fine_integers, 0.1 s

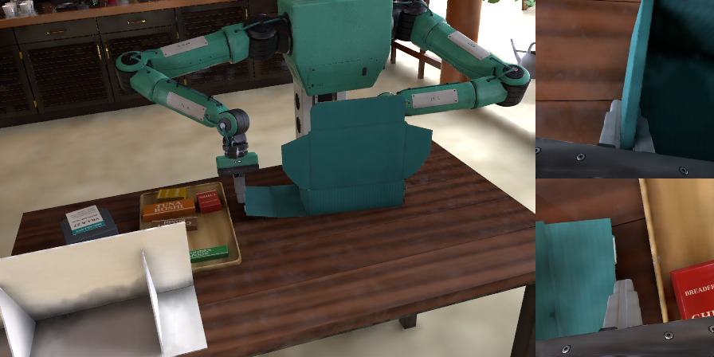R 456 -409 27, 28 -3 -96, -2 -100 3, 0. L 496 17 27, 48 -6 -88, -12 -99 0, 9. Base. Camera 1674 -545 749, -86 15 -48, 21 98 -7
45605,-40858,2725,30808,-323,4428,0,49569,1680,2676,30103,-1816,7710,891,0,0,0

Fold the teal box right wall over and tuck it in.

45417,-40388,3663,30696,-963,6446,0,49660,1619,2346,29988,-1773,8002,0,6,-4,-3
